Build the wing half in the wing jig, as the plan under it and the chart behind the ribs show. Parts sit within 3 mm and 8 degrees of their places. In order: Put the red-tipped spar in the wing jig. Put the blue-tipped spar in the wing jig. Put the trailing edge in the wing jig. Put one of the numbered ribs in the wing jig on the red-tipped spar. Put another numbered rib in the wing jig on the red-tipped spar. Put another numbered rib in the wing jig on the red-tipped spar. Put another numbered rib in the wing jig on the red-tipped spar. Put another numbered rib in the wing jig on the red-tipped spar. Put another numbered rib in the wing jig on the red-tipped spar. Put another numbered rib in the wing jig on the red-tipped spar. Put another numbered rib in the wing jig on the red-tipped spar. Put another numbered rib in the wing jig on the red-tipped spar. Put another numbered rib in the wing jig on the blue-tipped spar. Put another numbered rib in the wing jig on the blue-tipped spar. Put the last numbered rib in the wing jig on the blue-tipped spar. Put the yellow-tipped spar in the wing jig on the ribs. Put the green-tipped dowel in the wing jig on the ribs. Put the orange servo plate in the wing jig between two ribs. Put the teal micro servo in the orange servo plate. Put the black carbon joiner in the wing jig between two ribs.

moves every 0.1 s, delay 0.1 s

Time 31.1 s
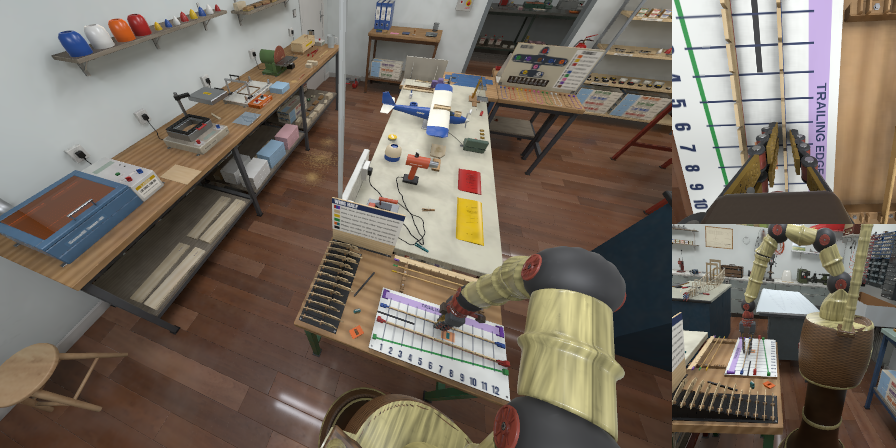C552 R603751316500600499534501594018e584583284

R500488500
R501478502
R503471506501500500519
R508473518
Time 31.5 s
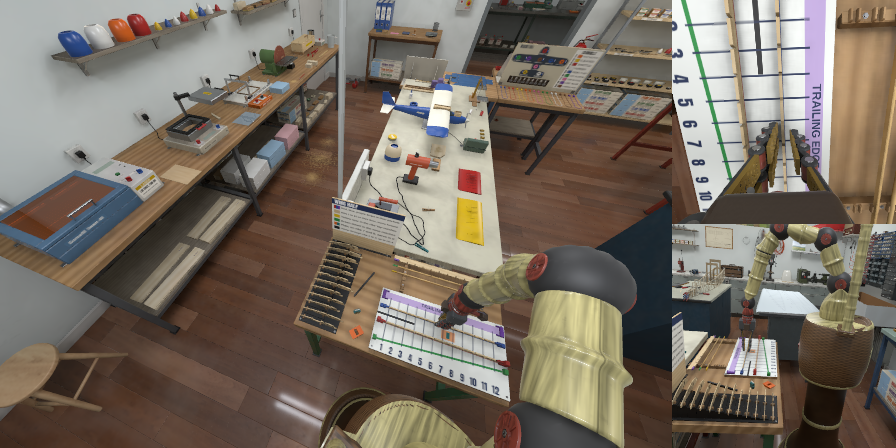C552 R603745317500600499534500594018e583580282

R512481531
R516490543
R518495550
R519497551
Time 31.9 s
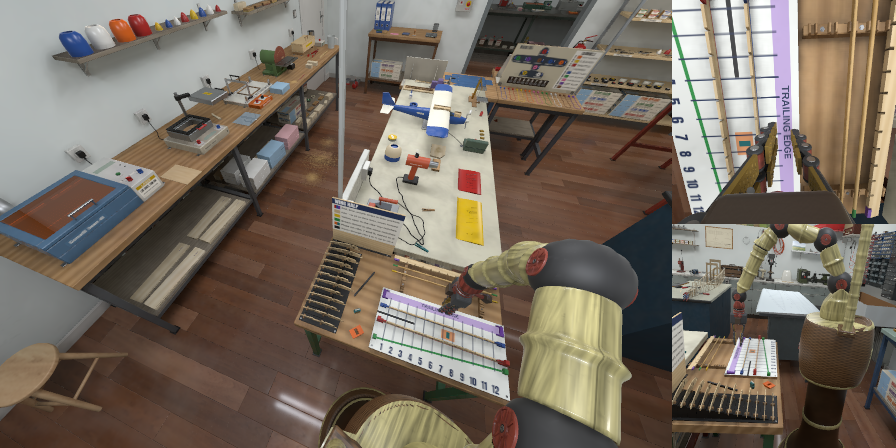C552 R608738332500600500534500594024e583578284

R519497550
R518496549
R518496550
R518496550501501500500
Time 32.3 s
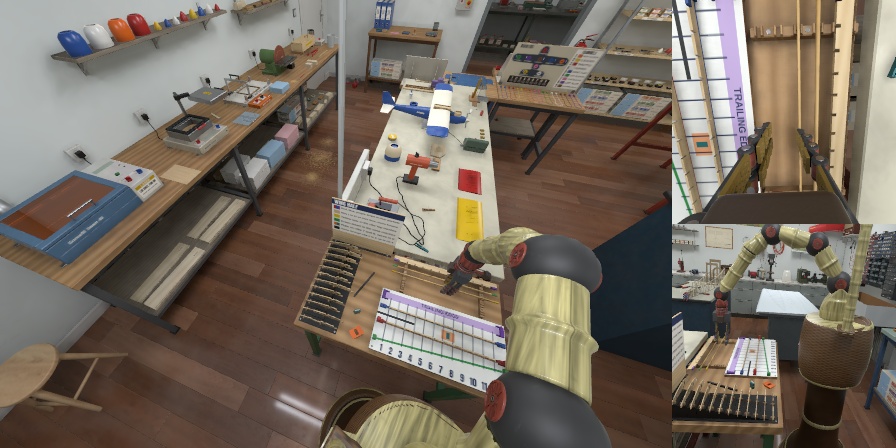C552 R616738353500600499534501594037e584586292

R518498549
R516502541
R512507531
R507508517
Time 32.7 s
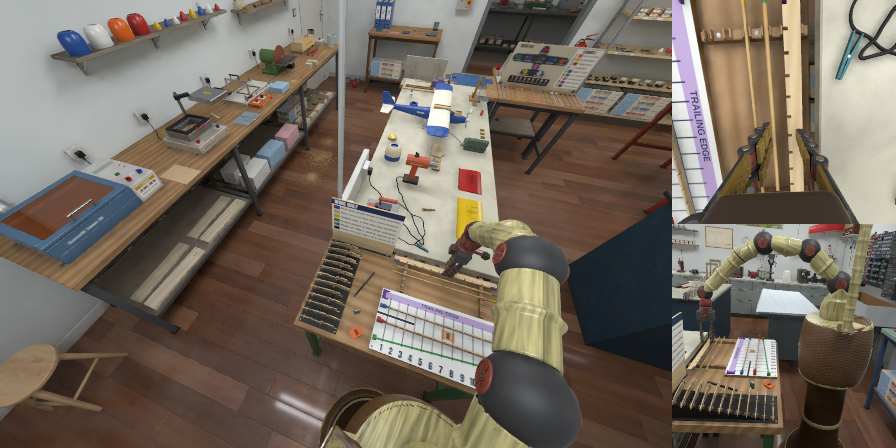C552 R623739373499600499535502594037e588601301

R503507506
R500503499
hold
hold
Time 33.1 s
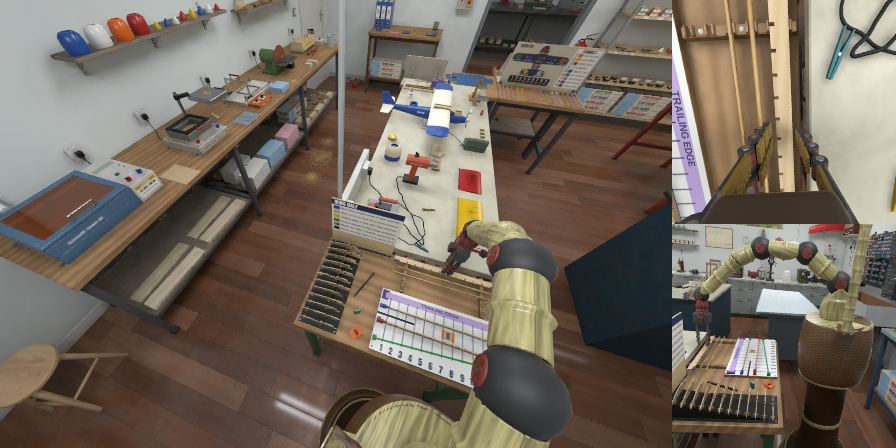C552 R624741375499600500535501594037e588604302

hold
hold
hold
R500503498
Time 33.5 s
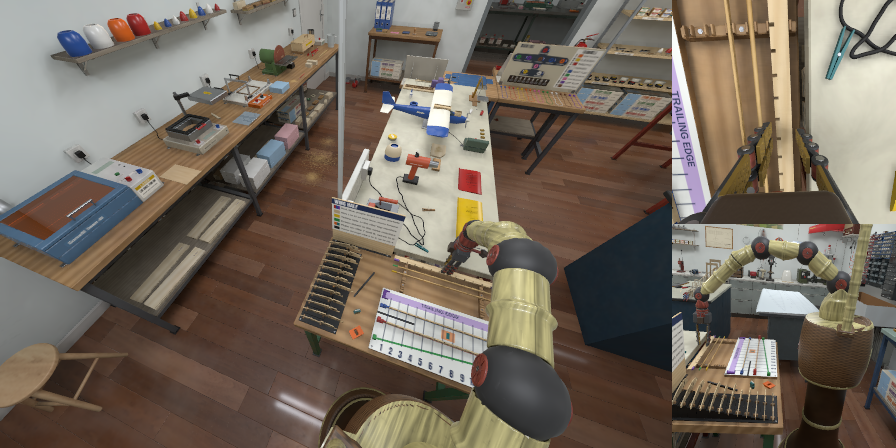C552 R624742375499600500535500594037e588604302

R500509498
R500515499500499500500
R500518500
R500514499
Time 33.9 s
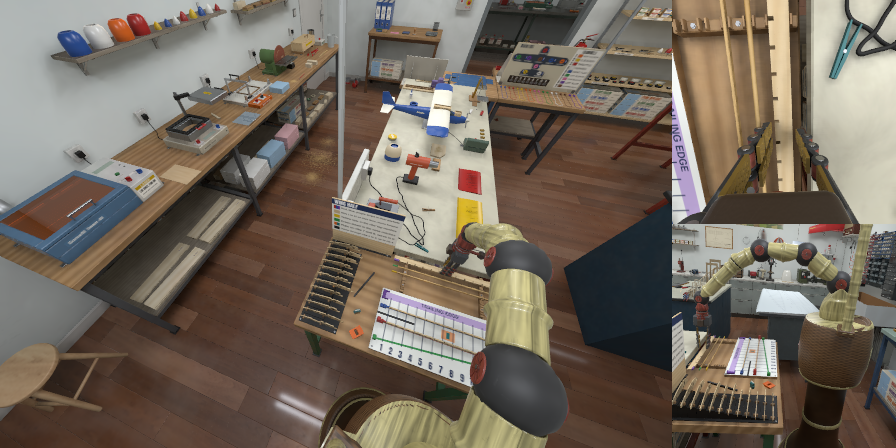C552 R624746376499600500534501594037e589607303

R500508498
hold
hold
R500498498500500500463
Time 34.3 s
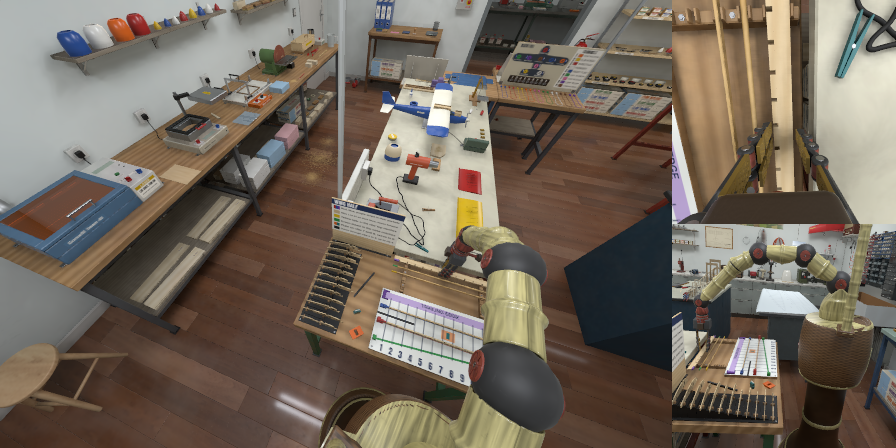C552 R624750375500600500534501594037e589611304

hold
hold
hold
hold
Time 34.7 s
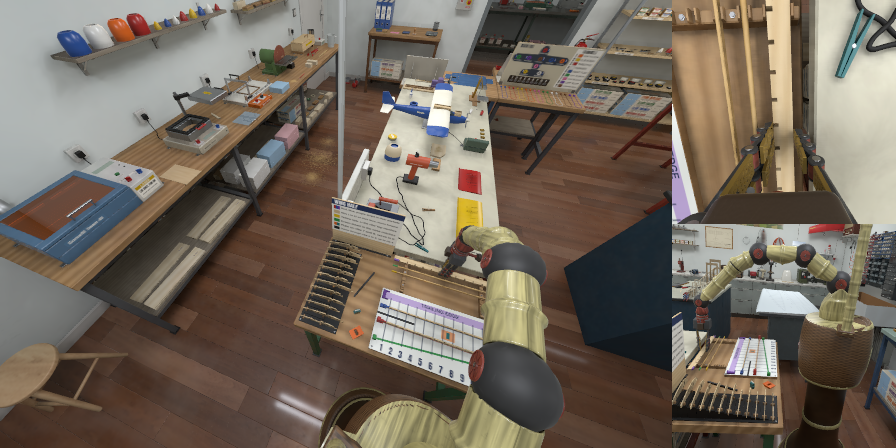C552 R624750375500600499534501594030e589611304

hold
hold
hold
R500492499
R500486498
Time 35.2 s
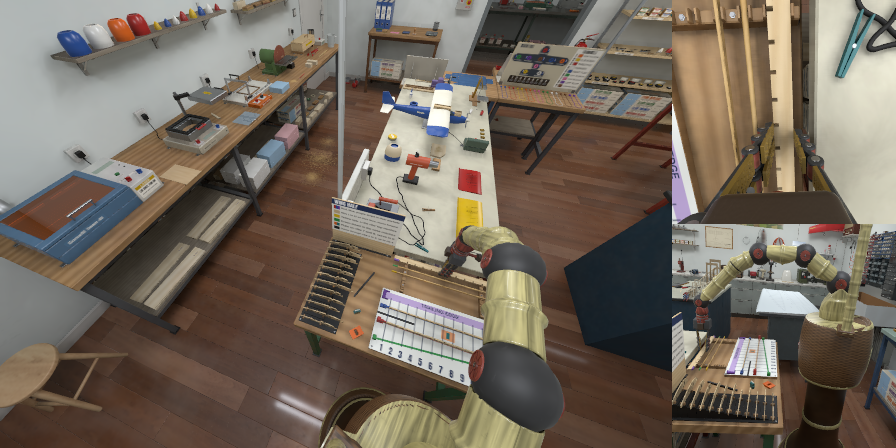C552 R624750375500600499534501594029e589611304

R500482498
R499482495
R496481487
R493481478
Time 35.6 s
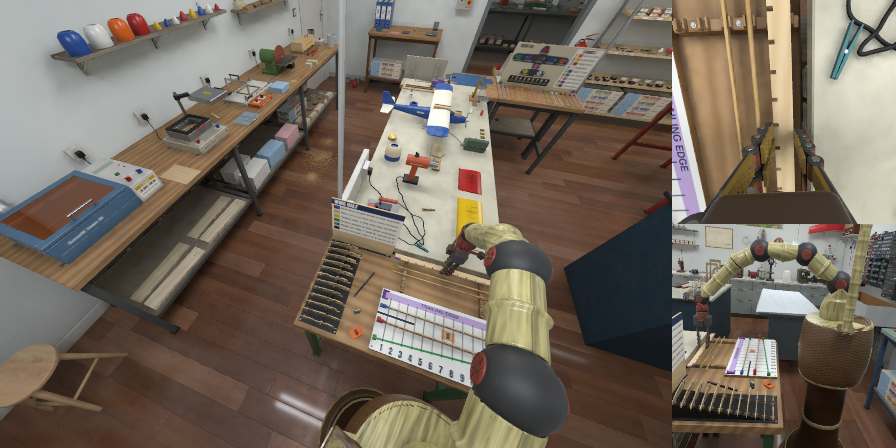C552 R624745375500600500534501594029e588606303

R489486465
R485493456
R483498452
R483499451
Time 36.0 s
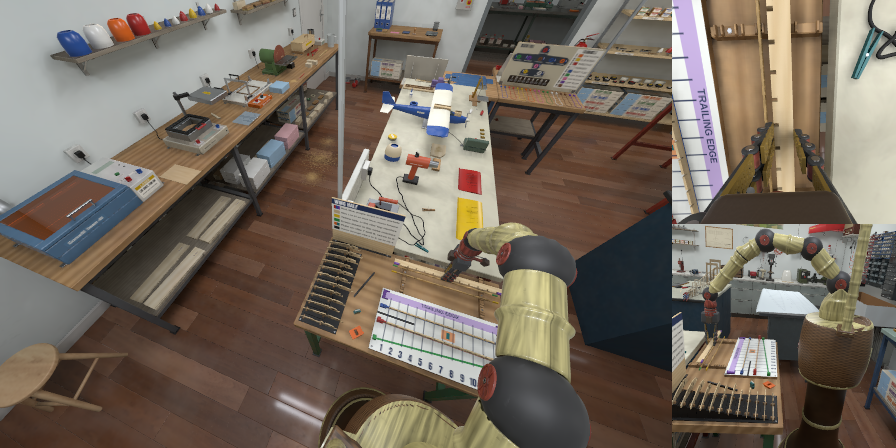C552 R619740362500600500534500594029e586594297

R484500451
R484500452
R484500453
R485501457
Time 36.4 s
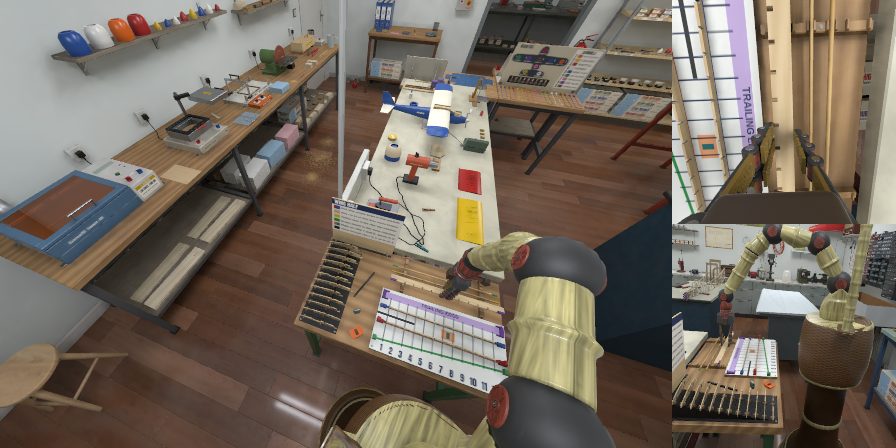C552 R612740343500600500534500594029e584584289

R489507467
R493512479
R498512490
R500509496
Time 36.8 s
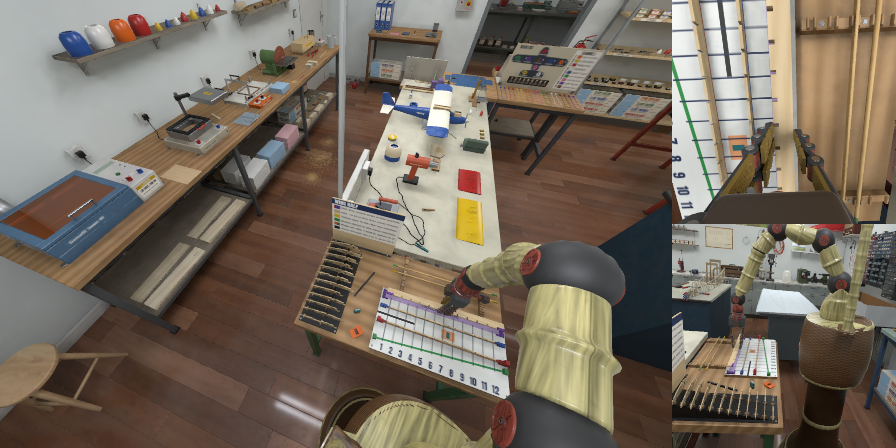C552 R608743330500600500534500594029e584582286

R500504499
hold
hold
hold
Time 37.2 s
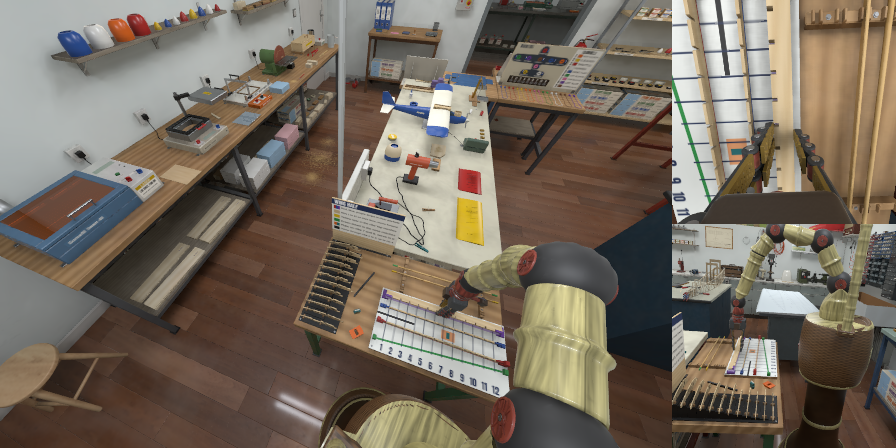C552 R607746329500600499534501594029e584584286

R500500498
R501503498
R501507498
R500508499
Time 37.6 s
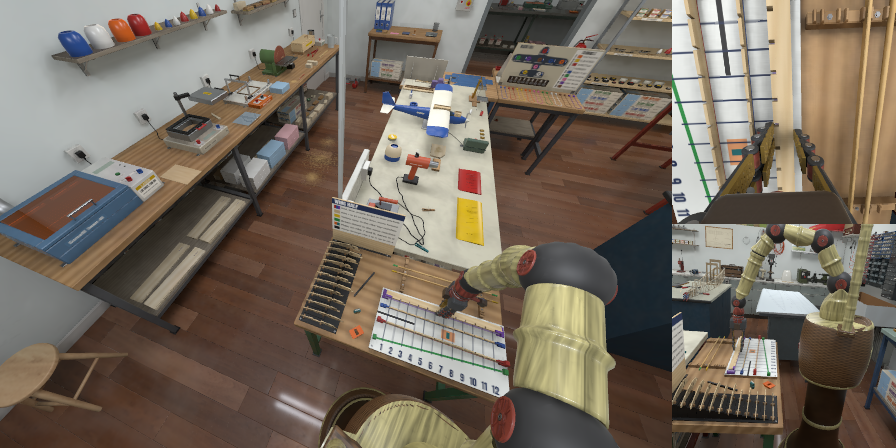C552 R607747329500600499534501594029e584584287

R500507499
R500504498
hold
hold
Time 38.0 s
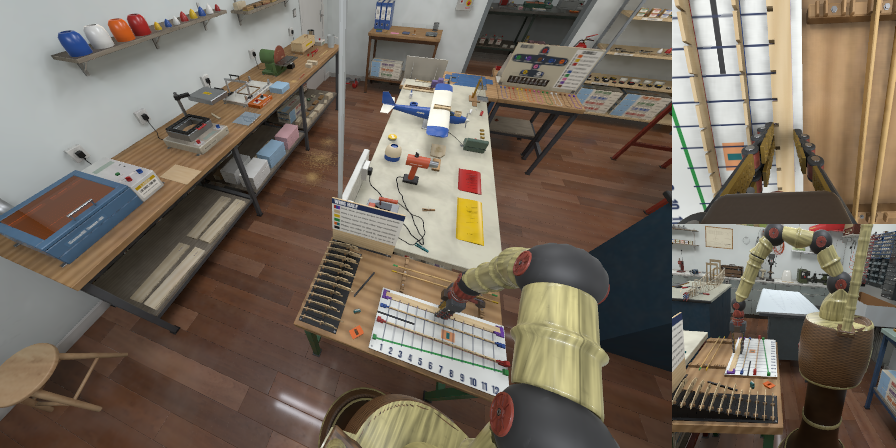C552 R607751328499600499534501594029e585587288

hold
R500499498500500500510
R500499498500500500508
hold
hold
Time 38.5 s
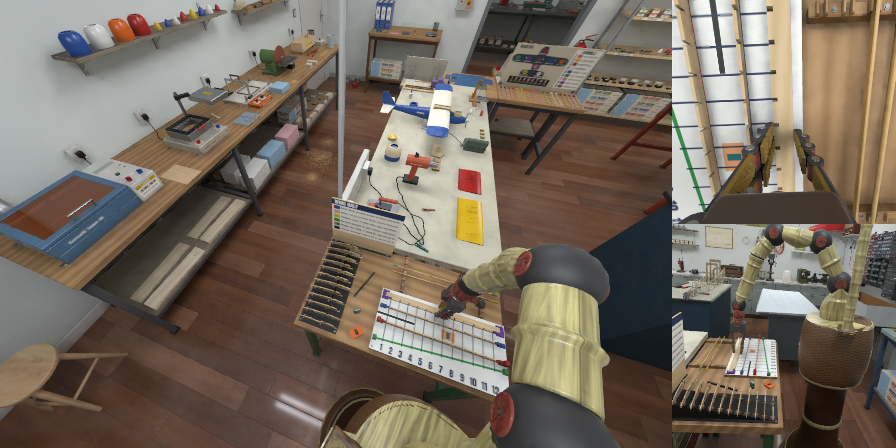C552 R607751328500600500534500594029e585587288

hold
hold
hold
hold
R500494499
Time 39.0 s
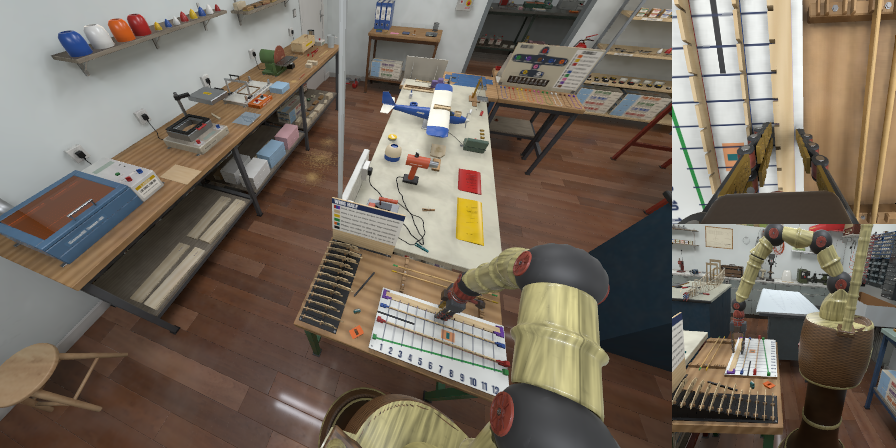C552 R607751328500600499534501594037e585587288

R500487499
R499476500
R495467500500500500480
R484466503
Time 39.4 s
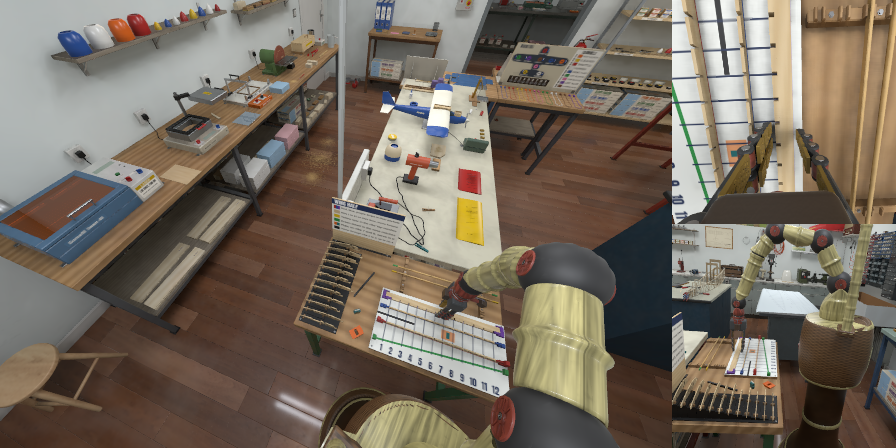C552 R607744329500600500534500594037e582580285

R471472506
R459481510
R451486513
R448489513
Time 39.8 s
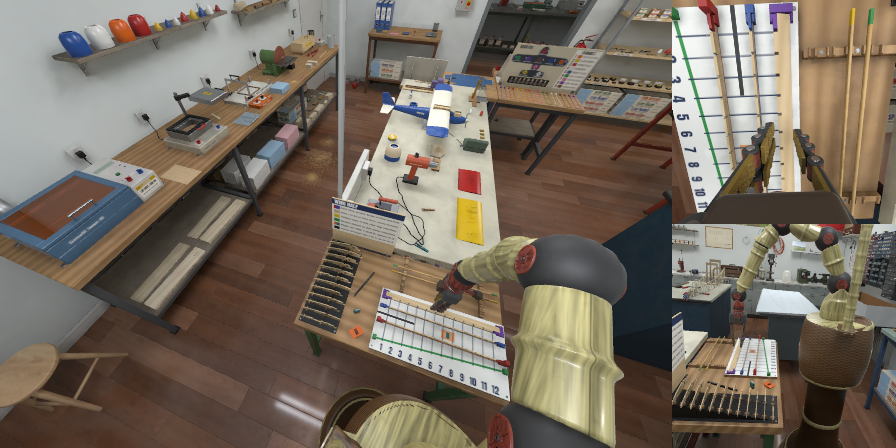C552 R596735332500600500534500594025e575574285

R448488514
R448488513
R448488513
R448488513
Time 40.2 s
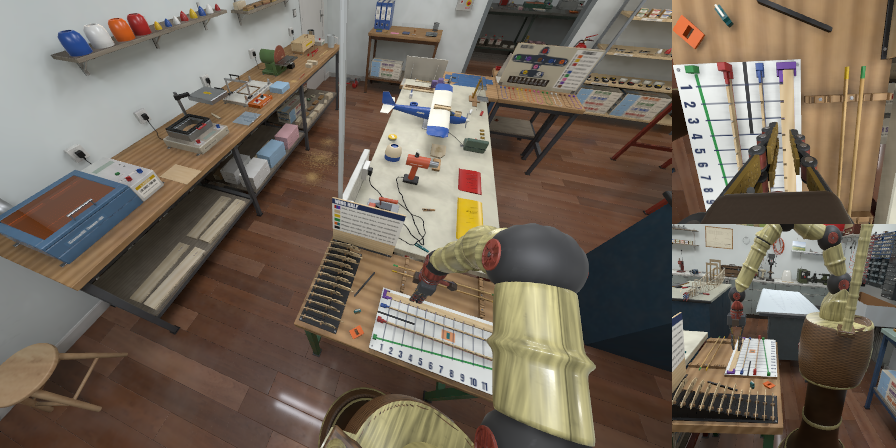C552 R575731338501600499534501594017e562571286

R448489514
R448489514
R447489514
R447488513
